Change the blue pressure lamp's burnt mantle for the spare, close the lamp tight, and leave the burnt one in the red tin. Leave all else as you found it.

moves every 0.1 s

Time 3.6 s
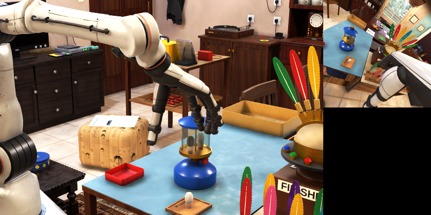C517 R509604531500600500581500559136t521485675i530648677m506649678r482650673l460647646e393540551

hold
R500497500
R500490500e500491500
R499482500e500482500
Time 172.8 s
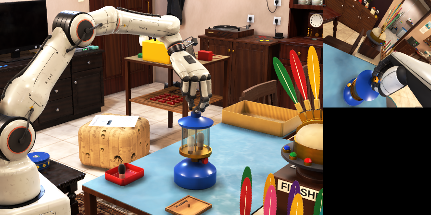C517 R528622649501600500556499417017t521545676i535584678m508583678r486560580l469560573e435549595

R499498499500518501500
R499499499500509501500
R499499499500503501500
Rt504518495i497489496m500493497r499501499l500500499
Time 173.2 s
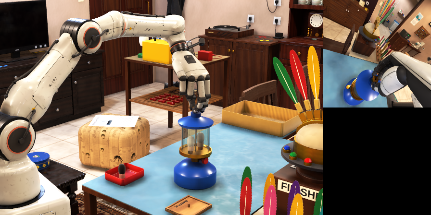C517 R528623649500600500545500411017t521546676i535585678m508583678r486560580l469560573e439555599

Rt504517495
Rt503517495
Rt501508498i499495498m500497498l501500500
R499498499500499500500t499500500i501500500m499500500r501500500l500500501
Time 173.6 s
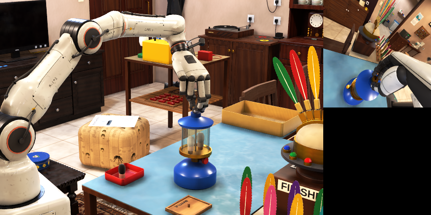C517 R528623649500600500546500411018t522545677i534586678m509584678r485561579l468560572e439555600

R499498499500496500500t499499500i500501500m500501500
R500498499500492500500t499498500i500501500m500502500
R500499499500482500500t500498500i500501500m500502500
R500499499500472500500t500496500i500503500m500504500l501500500
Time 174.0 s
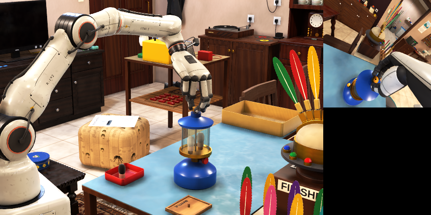C517 R528623649500600499558500419022t521543677i535587679m508586678r486561579l468560573e436551597

R499498498501464500500i500506500m500507500r500498506l500500503
R499498498501461500500t500499500i499505500r499498505l501497507
R499498498501459499500r499500507l502496508
R500498499502457499500r500499506l501498504
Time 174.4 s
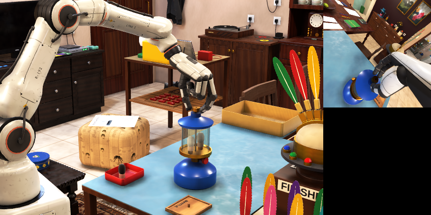C517 R528623649499600499596500472031t521540677i534593679m508593678r486559587l469556580e426538583

R500498498502455500500i500499499r500500505l501500502
R500498498502460500500r500500503l500500502
R500498498502467499500r500500503l501499504
R500498498502472499500l500500502
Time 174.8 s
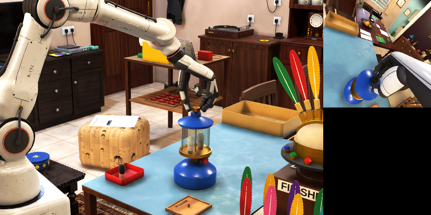C517 R528622649500600499596501530031t521541677i534592678m508593678r486558592l470556584e421532573

R500498498502475500500r500499502l501500502
R500499498501476500500
R501499498501477500500r500499501
R501498498502478500500
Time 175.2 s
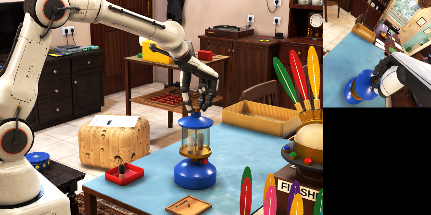C517 R528622649500600499579501561031t521541677i534592678m508593678r486557594l470556585e422532569

R500498498502478500500
R500499499501477500500
R500500499501476501500
R500499499501474501500
